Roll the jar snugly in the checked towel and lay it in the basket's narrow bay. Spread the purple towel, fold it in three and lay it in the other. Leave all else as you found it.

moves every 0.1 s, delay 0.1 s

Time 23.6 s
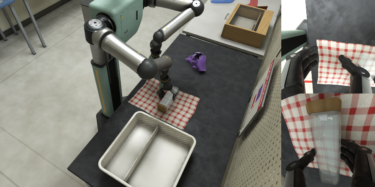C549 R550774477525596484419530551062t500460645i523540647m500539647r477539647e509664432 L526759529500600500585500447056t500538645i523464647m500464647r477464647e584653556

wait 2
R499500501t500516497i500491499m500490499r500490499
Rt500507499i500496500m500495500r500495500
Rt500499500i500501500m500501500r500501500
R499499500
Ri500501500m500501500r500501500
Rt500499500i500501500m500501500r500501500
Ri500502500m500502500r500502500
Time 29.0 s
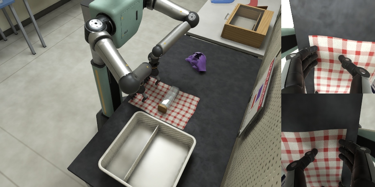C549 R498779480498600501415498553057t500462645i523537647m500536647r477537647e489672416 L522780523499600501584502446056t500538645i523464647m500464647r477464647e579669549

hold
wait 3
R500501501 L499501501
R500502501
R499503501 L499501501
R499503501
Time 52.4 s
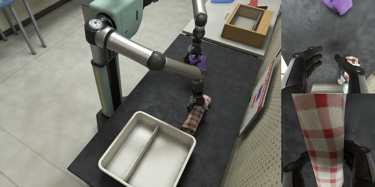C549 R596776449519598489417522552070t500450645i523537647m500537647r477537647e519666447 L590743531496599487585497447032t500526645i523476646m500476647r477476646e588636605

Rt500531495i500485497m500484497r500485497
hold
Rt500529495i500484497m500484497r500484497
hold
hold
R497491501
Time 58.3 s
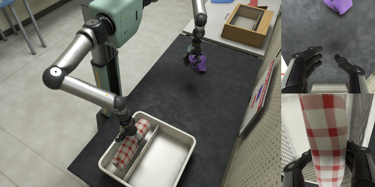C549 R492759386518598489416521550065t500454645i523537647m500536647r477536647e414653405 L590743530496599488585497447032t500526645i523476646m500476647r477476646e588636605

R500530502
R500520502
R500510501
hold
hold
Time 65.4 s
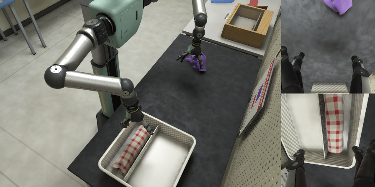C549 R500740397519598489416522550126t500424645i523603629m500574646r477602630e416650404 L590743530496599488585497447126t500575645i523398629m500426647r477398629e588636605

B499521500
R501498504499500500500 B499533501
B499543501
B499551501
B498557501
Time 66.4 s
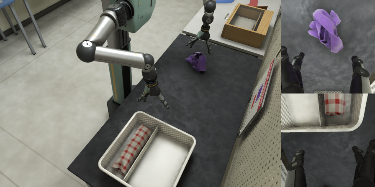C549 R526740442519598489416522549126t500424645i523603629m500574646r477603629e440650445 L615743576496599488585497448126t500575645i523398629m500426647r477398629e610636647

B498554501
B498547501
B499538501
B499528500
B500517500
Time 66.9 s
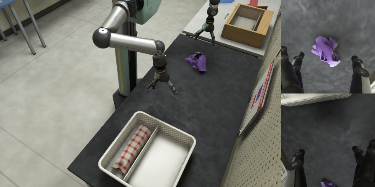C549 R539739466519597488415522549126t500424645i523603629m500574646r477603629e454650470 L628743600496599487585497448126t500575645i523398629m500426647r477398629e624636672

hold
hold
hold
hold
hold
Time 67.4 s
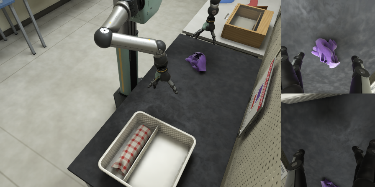C549 R540740466519598489416522549126t500424645i523603629m500574646r477603629e456650474 L629743601496599488585497448126t500575645i523398629m500426647r477398629e626636676

hold
hold
hold
hold
R506500507500498501500t500502500m500498500 L498498503499499500500t500498500m500502500
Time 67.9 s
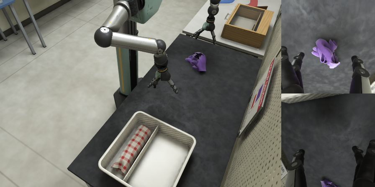C549 R540740467519597489416522549126t500424645i523603629m500574646r477603629e456650474 L629743602496599488585497448126t500575645i523398629m500426647r477398629e626636676

R514501516500496501500t500506500m500494500 L497496508497498501500t500495500m500505500
R525502527500493502500t500509500m500491500 L497494513494496502500t500492500m500508500
R533503535500490503500t500510500m500490500 L496493517492494503500t500490499m500510499
R537504539501489504500t500510499m500490500 L496492519491494503500t500490499m500510499
R537505539501489504500t500508499m500489500e558494496 L495492518491494503500t500491499m500510499
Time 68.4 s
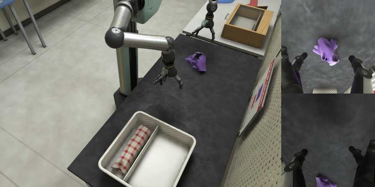C549 R552742479516598491409518538111t500434646i523603629m500563647r477603629e470648471 L627740607494597478589495455111t500566645i523398629m500437647r477398629e623637687

R537504538501489503500t500507500m500489500e559494501 L494492517491493503500t500493500m500510500
R536505538501489503500t500506500m500489500e558497505 L493492517491493503500t500494500m500510500
R536505538501489504500t500506500m500489500e560499510 L493492518492494504500t500494500m500511500
R536504538501489504500t500507500m500489500 L494491518492494504500t500493500m500511500
R537504538501489503500t500508500m500488500 L494492518491494503500t500492500m500512500
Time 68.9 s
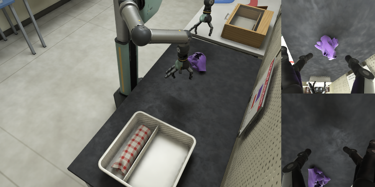C549 R573745500510599496402511518086t500444645i523603629m500547647r477603629e502646472 L624735615492592462594494467086t500556645i523398629m500452647r477398629e612643709

R537504539501489503500t500509500m500488500 L494492517491494503500t500491500m500512500
R537504538501489503500t500509500m500488500 L493491517491494503500t500491500m500512500
R537505538501489503500t500509500m500488500 L493491517491493503500t500491500m500505500
R536505537501490503500t500509500m500489500 L493492517491493503500t500491500m500505500
R534506536501491503500t500509500m500495500 L493492517492494503500t500492500
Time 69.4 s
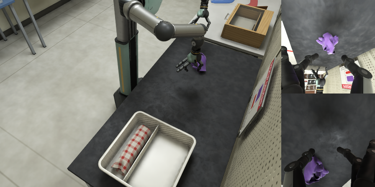C549 R594748522504600499400504497058t500455645i523603629m500530647r477603629e531648485 L622731625494584446598495480061t500545645i523398629m500466647r477398629e595651727

R533508536501492502500t500509500m500495500e541504538 L493491516492494503500t500491500e468509520
R532509535500493501500t500510500 L494491516491494503500t500494500m500501500e468510517
R530511533500496500500t500511500m500498500 L493492516491494503500t500497499i500501501m500507499r500501501e465511516
R528514532500498500500t500505499m500498499 L493492515492494503500t500499500i500499500m500501500r500499500
R527514530500499500500t500507498i500499501m500489497r500498502 L494494511494495502500t500496500
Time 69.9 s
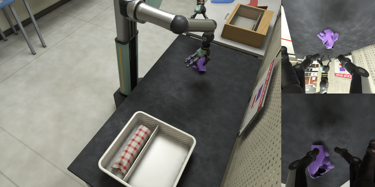C549 R613754541500600500401500485039t500468646i523603629m500524647r477603629e553651505 L619727634497573432600498493047t500536645i523398629m500471646r477398629e576658738

R525514529t500502500i500499500m500500499r500500501 L496496507496497501500t500496500i500501500m500503500r500501500
R519512523t500505500m500502501 L497498503498499501500t500492499i500504503m500510498r500503503
R512507515t500506499i500499501m500496499r500499501 Lt500498500i500499499m500499500r500499499
R505503506t500501500i500502498m500503501r500500499 Lr500496496
R500500501t500501500m500501500r500501499 Li500493494m500493501r500496497
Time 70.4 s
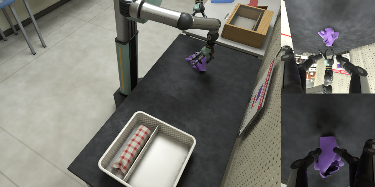C549 R624760553499600500401499485028t500474644i523599632m500520646r477602630e563657524 L618725636498570428600500497039t500531645i523402633m500475646r477400632e568661741

Ri500503497m500505501 Li500496496r500497497
Ri500504496
Ri500504496r500503497 Lr500499499
hold
R498499499 L499499500
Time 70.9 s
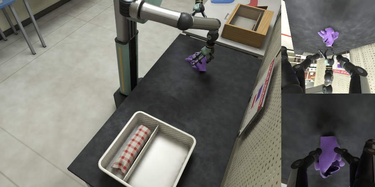C549 R624760554500600500401500485032t500474645i523599632m500524646r477601631e563658524 L618725636498570428600500497044t500532645i523397629m500470647r477397629e568661741

R498499498
Rr500503497 Li500500501
hold
hold
R499506499
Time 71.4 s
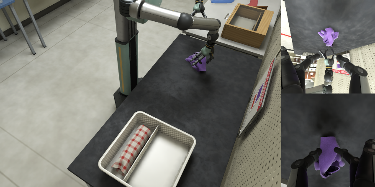C549 R624760553500600500401500485032t500474645i523599632m500524646r477600631e563658524 L618725636498570428600500497044t500532645i523397629m500470647r477397629e568661741

R499514499 Li500499499
R500524499
R501531499
R500532498
R500527499
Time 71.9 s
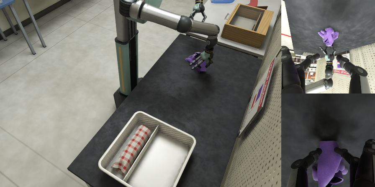C549 R624772552499600500401499485032t500474645i523599632m500524646r477600631e563664528 L618725636498570428600500497044t500532645i523399631m500470647r477397629e568661741

R499519499500500499500
R498512500
R498506500
hold
hold
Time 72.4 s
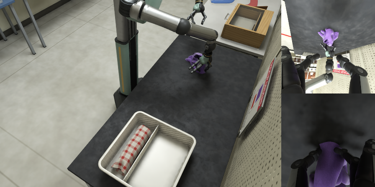C549 R625779552500600500401500484032t500474645i523599632m500523646r477600631e563670532 L618725636498570428600500497044t500532645i523399631m500470647r477397629e568661741

hold
Rm500502501
hold
R498501500m500502502
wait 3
R499502499m500503501
hold
R498502500
hold
Rm500503502
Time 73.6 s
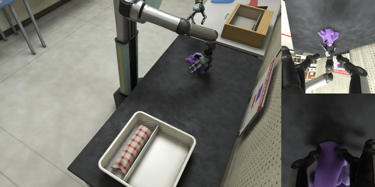C549 R625780552500600500401500484032t500474645i523599632m500523646r477600631e563671532 L618725636498570428600500497044t500532645i523399631m500470647r477397629e568661741

R498501500t500503500i500503497m500499501r500502498
Rt500504499m500494499
Rt500509498i500499500m500486496r500499501
Rt500513496i500497503m500480493r500496504
Ri500495504r500493505
Rt500511497i500495503m500488496r500493505
R499501499i500495503m500490497r500493505
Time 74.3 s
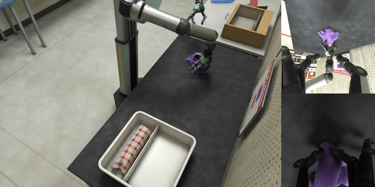C549 R624780552500600500401500484012t500481643i523595636m500511643r477596635e563671532 L618725636498570428600500497044t500532645i523399631m500470647r477397629e568661741

Rt500508498i500495503m500492498r500493504
Rt500506499i500493504m500494499r500493504
R498501500t500503500i500493504m500497500r500494504
Rt500502500i500494503m500499501r500494503
Rt500502500m500500501r500497501
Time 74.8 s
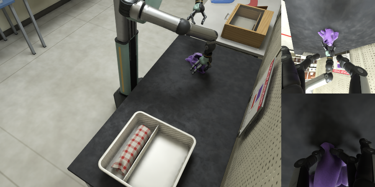C549 R625780552500600500401500484011t500483644i523586641m500511644r477586641e563671532 L618725636498570428600500497044t500532645i523399631m500470647r477397629e568661741

Rt500501500i500502499m500501501r500502498
Ri500506497m500501501r500507496
Rt500504499i500508495m500497500r500508495
R498502500t500508497i500503498m500491497r500503498
Rt500511496i500497501m500487495r500497502
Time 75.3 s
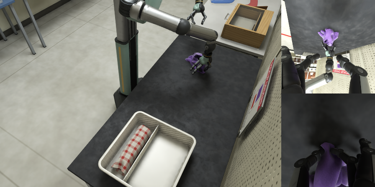C549 R625780552500600500401500485013t500482644i523588640m500512644r477588640e563671532 L618725636498570428600500497044t500532645i523399631m500470647r477397629e568661741

Ri500493504m500488496r500494503
Rt500511496i500493504m500487495r500494503
Ri500494503m500487495r500493503
Ri500495502m500486495
Ri500496502r500497502
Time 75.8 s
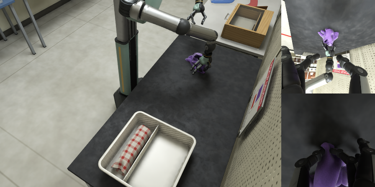C549 R625780552500600500401500485009t500484644i523581643m500511644r477581643e563671532 L618725636498570428600500497044t500532645i523399631m500470647r477397629e568661741

Rr500497502
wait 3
Rt500511496
hold
hold
R498493500
R497485500
R496474500m500486494
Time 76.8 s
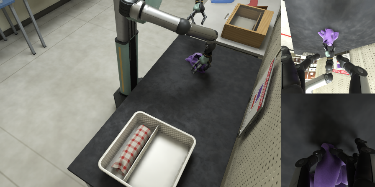C549 R625778552500600500401500485007t500485644i523578645m500510644r477578645e563670531 L618725636498570428600500497044t500532645i523399631m500470647r477397629e568661741

R495464501t500510496
R496458501
R496459501
R496469501
R497479500m500485494
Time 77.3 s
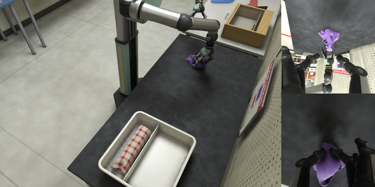C549 R623759553501600500401501485007t500486643i523578645m500510644r477577645e562659523 L618725636498570428600500497044t500532645i523399631m500470647r477397629e568661741

R498489500
hold
Rt500511496
hold
hold
Rm500485493
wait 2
R497492499500499500500
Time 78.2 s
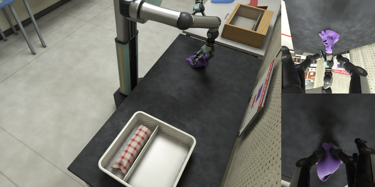C549 R623756553500600500401500485007t500486644i523578645m500510645r477577645e562655522 L618725636498570428600500497044t500532645i523399631m500470647r477397629e568661741

R495482498500497499500e499484495
R493468495499494499500e496470492 Le502500499
R490455492499492499500e493464488
R488448493499491499500t500510496e490456489
R489445493499491499500e488452492
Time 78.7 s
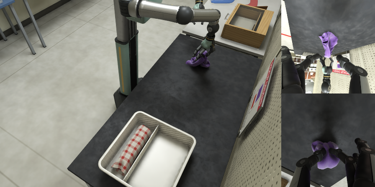C549 R620740551502600499403501475004t500487644i523578645m500509645r477577645e560644517 L618725636498570428600500497044t500532645i523399631m500470647r477397629e568661741

R489446493499491499500m500485493e486452496
R488446492499491499500t500510496e484455497
R489446492499491499500e482457499
R489446493499491499500e481456503
R488446493499491500500e480460504
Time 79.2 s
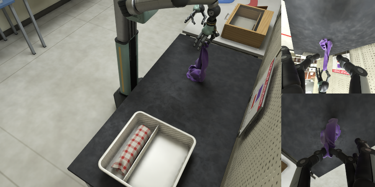C549 R615711547505600497409503459003t500488643i523578645m500508644r477577645e551618514 L618725636498570428600500497044t500532645i523399631m500470647r477397629e568661741

R488446493499491500500e479465503
R489448493499491499500e477464507 L499499499
R490451495499490498500e477465510 L501499499500501500500
R492458500500489498500e481474508 L503500497500503500500
R495465504501489498500 L506501495500506500500
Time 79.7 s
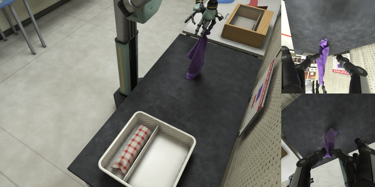C549 R610683544508600496418505443003t500488643i523578645m500508644r477577645e537597516 L618725636497570428600500495044t500532645i523399631m500470647r477397629e568661741

R499477510502489497500 L511502493500509500500
R502485515503488496500 L514503491500511500500
R504494520504486495500 L517504489500514500500
R506502525505485495500 L519505488500516499500
R508508528506485494500e510513494 L520505488500516499500
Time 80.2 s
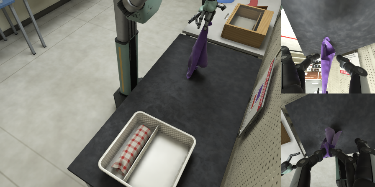C549 R611674553516599504435513425002t500488643i523578645m500508644r477577645e532592516 L626727631481569431597500474044t500532645i523399631m500470647r477397629e584655734

R509511529506485494500 L520506489500515500500
R510514529506485493500 L520507491500513500500
R511517529506485492500 L518508494500510499500
R511520527505485492500 L515509498500506499500
R512522528505485491500 L514509500500504500500
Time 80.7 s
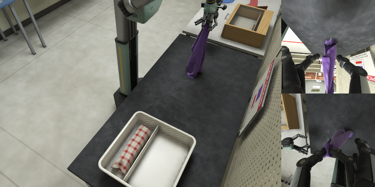C549 R618682569524595519461528412002t500488643i523578645m500508644r477577645e537599513 L637732627465569437588500452044t500532645i523399631m500470647r477397629e605649719

R513523527505486491500 L513510502
R513522526504487491500 L512510503
R513519526504489492500 L511510504
R512516527503491494500 L509509505
R512511528502493496500 L507507505501500499500
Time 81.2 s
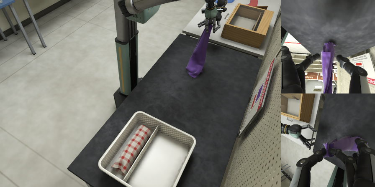C549 R626694585531589533488538408002t500488643i523578645m500508644r477577645e545609513 L644738629463569438586500450044t500532645i523399631m500470647r477397629e611649711

R511505528501496497500 L505506506
R511502528501498498500 L503505507
R510500528 L502505506
R508499523t500510496 L502504504
R505499516 L501502503
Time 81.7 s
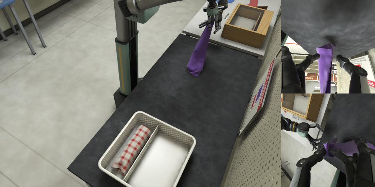C549 R633696600532588536495540408002t500488643i523578645m500508644r477577645e554613524 L647742632463570438586500449044t500532645i523399631m500470647r477397629e613650709

R502499508 L499500502
R499498502 L498499500
hold
hold
hold
